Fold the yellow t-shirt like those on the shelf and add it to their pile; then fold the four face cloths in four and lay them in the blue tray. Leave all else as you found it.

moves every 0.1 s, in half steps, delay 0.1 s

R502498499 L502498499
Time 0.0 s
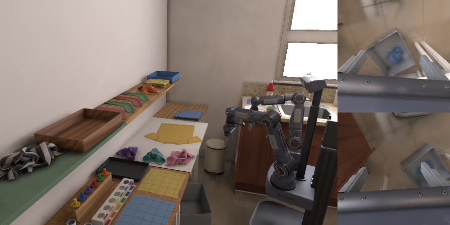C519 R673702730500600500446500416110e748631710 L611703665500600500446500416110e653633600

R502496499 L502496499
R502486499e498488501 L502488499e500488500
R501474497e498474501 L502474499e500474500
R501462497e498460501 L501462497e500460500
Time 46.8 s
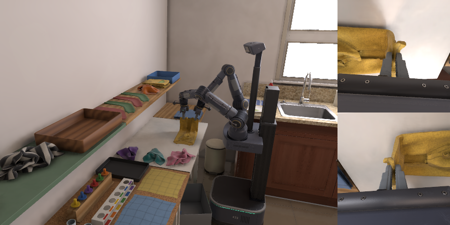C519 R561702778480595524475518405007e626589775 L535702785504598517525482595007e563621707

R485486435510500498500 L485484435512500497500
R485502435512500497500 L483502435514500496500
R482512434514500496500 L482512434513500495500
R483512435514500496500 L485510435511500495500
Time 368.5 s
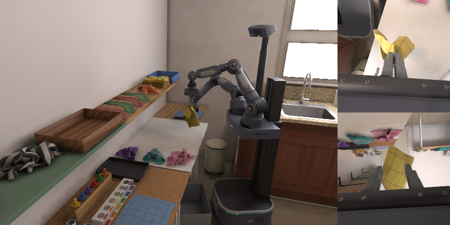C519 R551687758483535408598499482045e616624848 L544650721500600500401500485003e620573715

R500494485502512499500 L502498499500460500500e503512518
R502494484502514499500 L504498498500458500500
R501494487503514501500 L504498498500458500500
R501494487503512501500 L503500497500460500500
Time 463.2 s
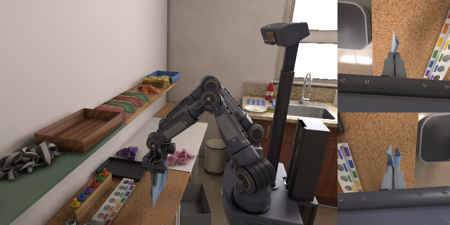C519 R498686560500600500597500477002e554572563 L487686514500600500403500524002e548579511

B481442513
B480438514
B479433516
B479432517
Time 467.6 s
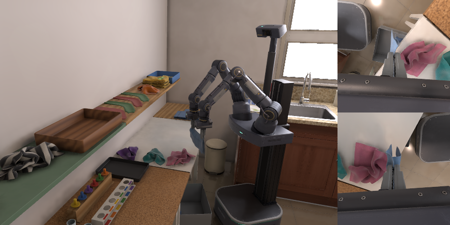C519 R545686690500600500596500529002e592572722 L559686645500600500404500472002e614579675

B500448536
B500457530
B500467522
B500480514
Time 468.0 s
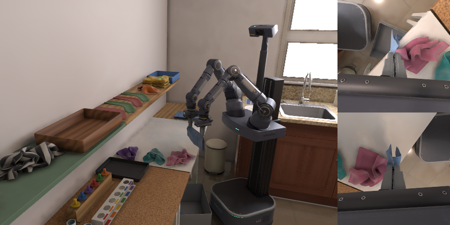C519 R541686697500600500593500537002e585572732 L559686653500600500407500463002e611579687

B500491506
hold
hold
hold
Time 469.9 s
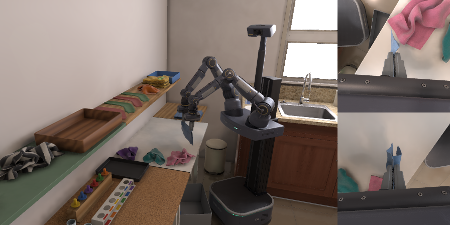C519 R530687731496600499597504523002e580570753 L540687685497600499403496478002e608590704

R471506591500514504500 L451506584500512504500e484546524
R474516576500512504500 L456516571502512504500e481548517
R478528561500510504500 L463528557502510504500
R478534551502508504500 L466536547500508504500
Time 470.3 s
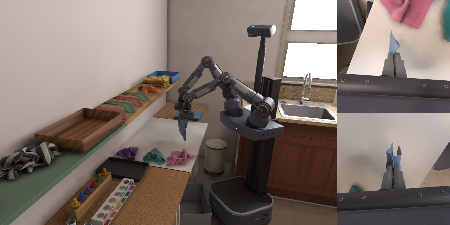C519 R524690748494600499599506513002e576572760 L531690701495600499401495486002e604600709

R478534551502508504500 L466538547500508504500
R479536552502508504500 L465536550500508504500
R484536550500508504500 L470536547500508504500
R501536532499504509500 L493538529499504507500
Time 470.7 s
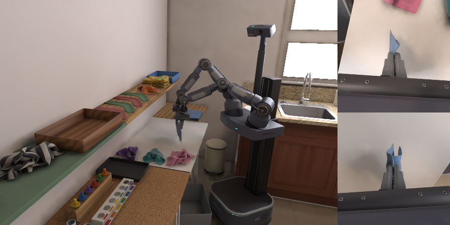C519 R519699760492600500599508507002e571577765 L522699713492600499401492493002e600611710

R521540513498502512500 L518540512500502511500
R533540501499500513500 L533540501501500513500
R535540500501500513500 L534540498499500513500e524490531
R538540503501500513500 L537540500497500514500e526492535
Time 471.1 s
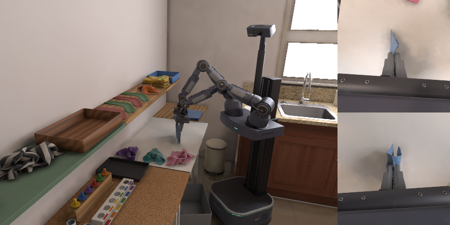C519 R523707762484599499598516507002e569579765 L527707715484599499401484493002e604610715

R543538503499500513500 L542538502497500514500e526488530
R545534505498500516500 L546534502500500515500e526484526
R546534502498500516500 L548534499500500515500
R546536502500500515500 L548534499498500516500
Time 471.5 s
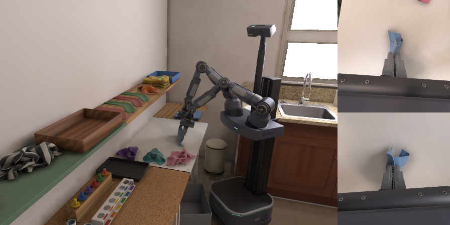C519 R531714763475597498597525507002e567582765 L534714715475597499403475494002e609607721

R545538503500500515500 L546538500497500514500
R543538503500500515500e471540504 L544538501497500514500
R543536503500500515500e470546506 L544538501499500513500
R545536503500502515500e468552503 L546536502500500515500
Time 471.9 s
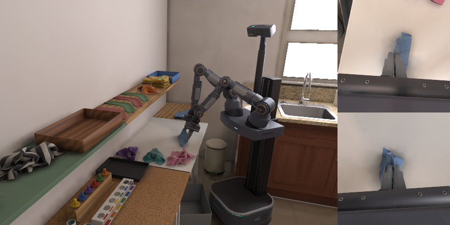C519 R540722763465594498593535507002e561590765 L543722716465594498406465494002e611605722

R545534503498500516500e467558499 L546534500500500515500
R545532503498500516500e467564499 L546532500498500516500
R542528502499500513500 L542530502497500514500
R536522502499502509500 L538522501
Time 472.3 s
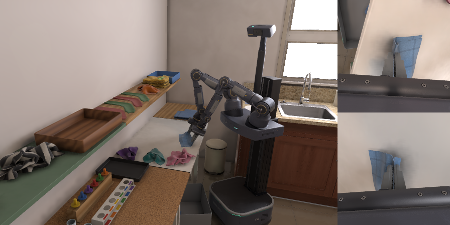C519 R548729764456590497589545506002e555603764 L552729716456590497411456494002e608605718

R529516503 L529514501500500504500
R516506502501500502500 L515506500
hold
R502498499
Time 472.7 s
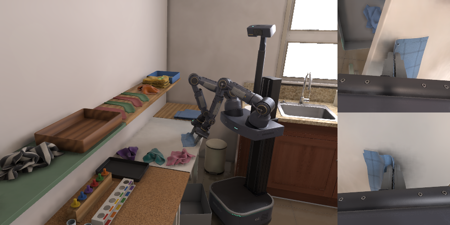C519 R553732764453588497588547506002e553607764 L556732717453588497412453494002e607606717

hold
R502498499500500500510 L501498497500500500510
R502498499500500500506 L502498499500500500506
R502498499500500500510 L502498499500500500510
hold
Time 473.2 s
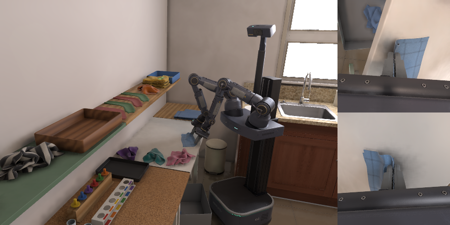C519 R553732764453588497588547506012e553607764 L556732717453588497412453494006e607606717

hold
hold
hold
hold
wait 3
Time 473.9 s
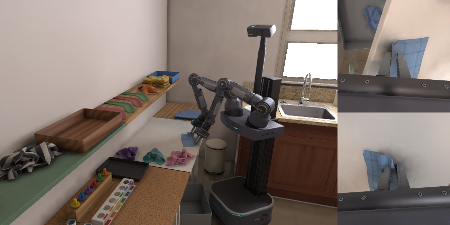C519 R553732764453588497588547506012e553607764 L556732717453588497412453495012e607606717

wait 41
R502498499500500500506 L504498498500500500506
hold
L502498499
hold
R502498499500500500503 L502498499500500500503
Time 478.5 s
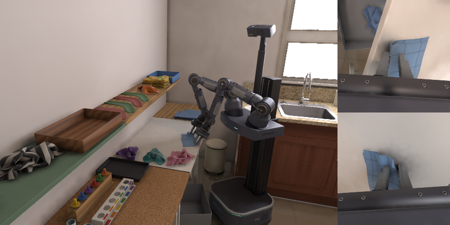C519 R553732764453588497588547506021e553607764 L556732717453588497412453495021e607606717

R506492499 L506492499
R511486500 L510486498500500500503
R513482501 L513482499
R511478500500500500514 L513478499500500500511
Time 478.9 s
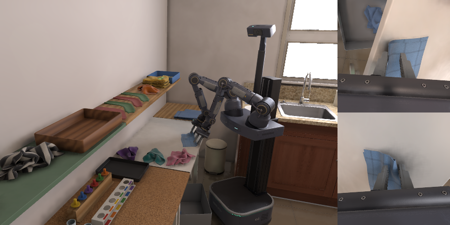C519 R555730764454589497588546506028e554605764 L558730717454589497412453495031e608603717

R515460500502500490500 L517462499502500488500
R520444500502500480500 L520446500502500480500
R517458499 L516456502502500484500
R509480501499500494500
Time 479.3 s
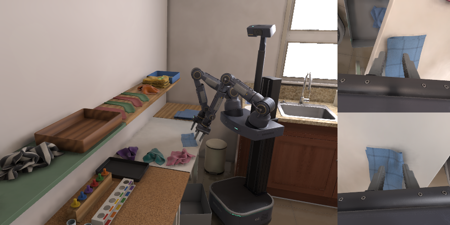C519 R558722764462592497592538506035e560592765 L561722717463593498407462494035e615596720

R504498500
hold
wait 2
R504500498 L504498498
hold
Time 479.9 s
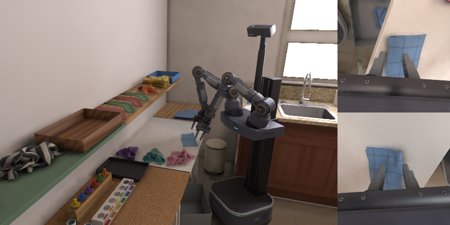C519 R558722764462593497592538506035e560592765 L561722717463593498407463494035e615596720

R503498497 L504498498
hold
hold
hold
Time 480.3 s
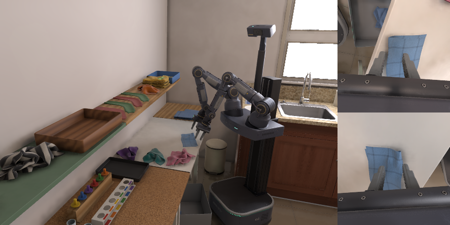C519 R558722764462593497592538506035e560592764 L561722717463593498407463494035e615596720

R499498492498514496505 L497482477503488492500
R494496485495530493511 L491464454507476486500
R491494480494536492500 L486452443510470483500
R492496482494536492516 L488452442509470481500e502484488
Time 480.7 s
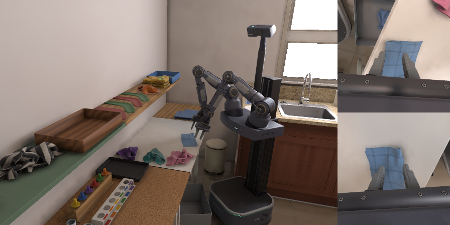C519 R556721761466594501593533487052e562590762 L559715708472596497406472478035e616593718

R491496480492536492500 L487452445509472481500e498490490
R491496480493536494506 L486456443509474481504e490492482
R491496480493536494500 L488470427506482484500
R493496479494536492506 L492486410502492488508
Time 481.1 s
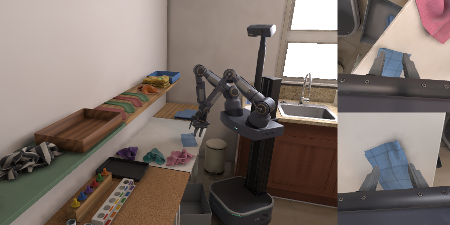C519 R554721757472596504588528462064e563587757 L556708695485599499409486462036e614590714

R491494480494536492500 L492494399501498491500
R491494480494536492506 L492494399501500491505e462502436
R494496481493536494500 L493494401501502491500e463508440
R492496482493536494506 L493494403501502491504e467510442
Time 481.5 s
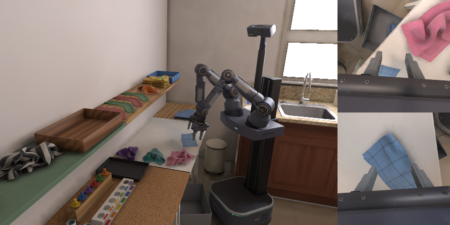C519 R552720753478597506577521439076e566585751 L554707675491600499408492463051e606590701

R494496481494536492500 L493494401501500491500
R491496478494536492505 L493494401501498491504
R492494477492536492500 L493494401501500491500
R493494479493536494506 L492494410501500491500
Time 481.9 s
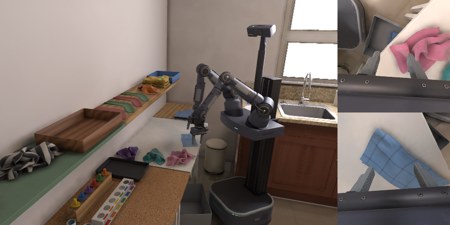C519 R550720750485599507562514423081e569584742 L552706657497600500407497462055e600592688

R493496479493536494500 L496496439499500494500
R493496479494536492506
R491494480494536492500e520512439 L502498499
R491494478492536492506e519514442
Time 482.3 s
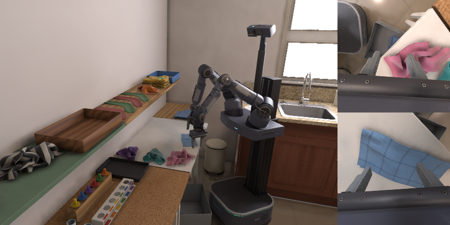C519 R548719745493600505538507408099e572585732 L551705649500600500407500462055e598593683

R491496478493536494500e515516452
R491496480495536493506
R493496479495534493500
R494496481493532494500
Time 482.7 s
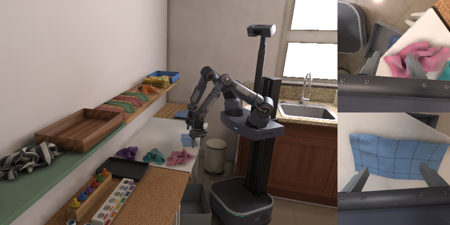C519 R546718740498600502513502401105e575588723 L551705649500600500407500462055e598593683

R495496489496522495500
R498498496
hold
hold
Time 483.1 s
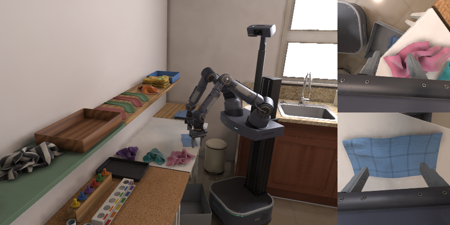C519 R545718739500600500506500400105e576589721 L551705649500600500407500462055e598593683

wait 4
R501500502
hold
hold
hold
R501520502500502500500
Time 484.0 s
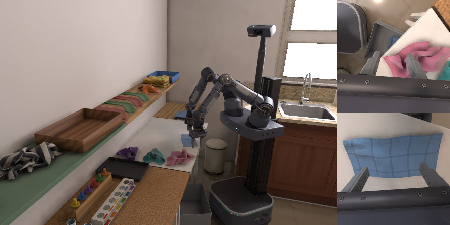C519 R545718740500600500507500400105e575589722 L551705649500600500407500462055e598593683

R500540504500504500500
R498554505500506500500
R499550503498506501500
R501540502
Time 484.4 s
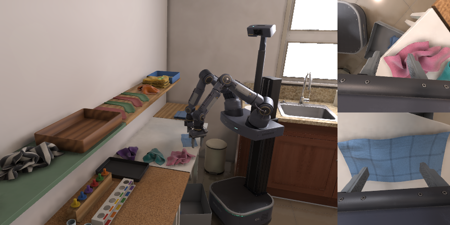C519 R545727740500600500504500400105e569596724 L551706649500600500407500462055e598593683

R501528502
R502520499e491522495
R502518499e494522492
R502514499e494516496
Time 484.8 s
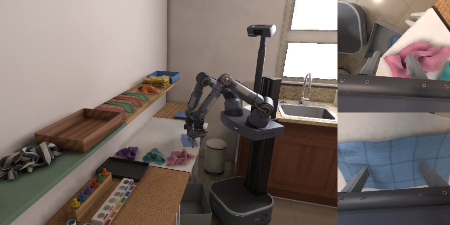C519 R545733740500600500503500400105e566601724 L551706649500600500407500462055e598593683

R501510502e494512501
R503508501e496510500
R503508501e496508500
Re497506499
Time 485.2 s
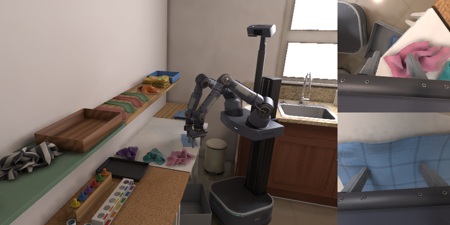C519 R545735740500600500503500400105e565602725 L551706649500600500407500462055e598593683

hold
hold
R502502499500500500495
hold
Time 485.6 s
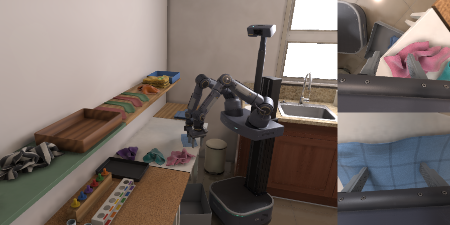C519 R545735740500600500503500400103e566602724 L551706649500600500407500462055e598593683

hold
hold
R503502501500500500496
hold
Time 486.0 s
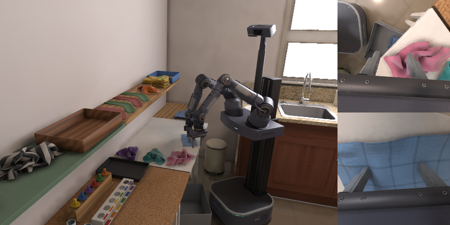C519 R545735740500600500503500400097e566602724 L551706649500600500407500462055e598593683

R503502501500500500495
hold
R503502501500500500496
hold
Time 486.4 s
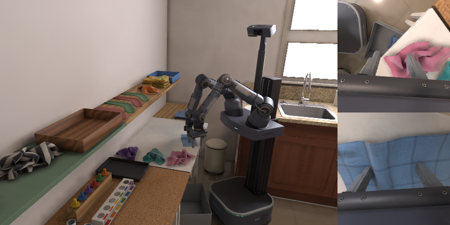C519 R545735740500600500503500400088e565602724 L551705649500600500407500462055e598593683

R503502501500500500496
hold
R502502499500500500495
hold
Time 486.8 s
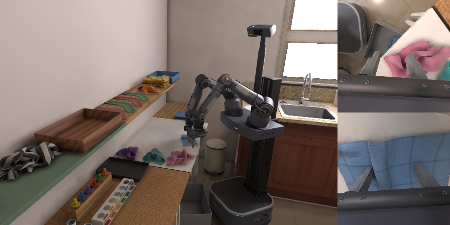C519 R545735740500600500502500400080e565602724 L551705649500600500407500462055e598593683

hold
hold
R503502501500500500496
hold
hold
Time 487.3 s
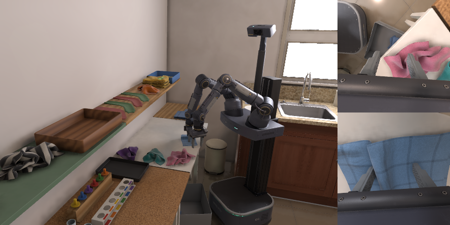C519 R545735740500600500502500400076e566602724 L551705649500600500407500462055e598593683

hold
R503502501500500500496
hold
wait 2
R502502499500500500496
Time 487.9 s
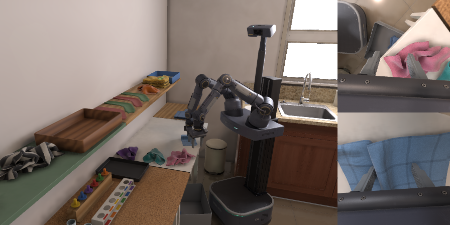C519 R545735740500600500502500400072e565602724 L551705649500600500407500462055e598593683

hold
hold
R503502501
R503502501500500500495
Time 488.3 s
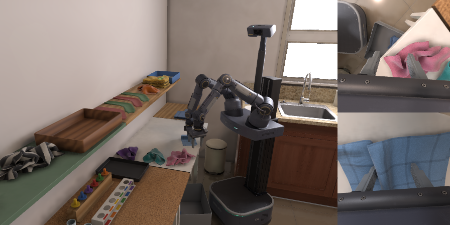C519 R545735740500600500502500400064e566602724 L551705649500600500407500462055e598593683

hold
hold
hold
R503502501500500500496
hold
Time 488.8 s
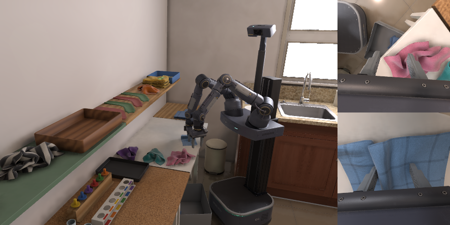C519 R545735740500600500502500400060e565602724 L551705649500600500407500462055e598593683

hold
hold
R502502499500500500496
hold
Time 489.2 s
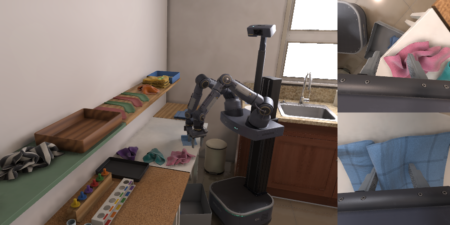C519 R545735740500600500502500400056e565602724 L551705649500600500407500462055e598593683

hold
hold
R503502501500500500496
hold
hold
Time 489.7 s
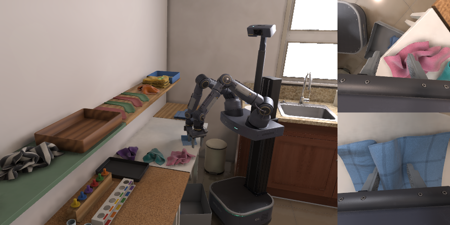C519 R545735740500600500502500400052e565602724 L551705649500600500407500462055e598593683

hold
R503502501500500500495
hold
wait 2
R502502499500500500496
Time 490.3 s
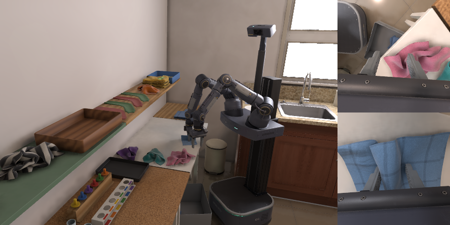C519 R545735740500600500502500400047e565602724 L551705649500600500407500462055e598593683

hold
hold
hold
R503502501500500500496
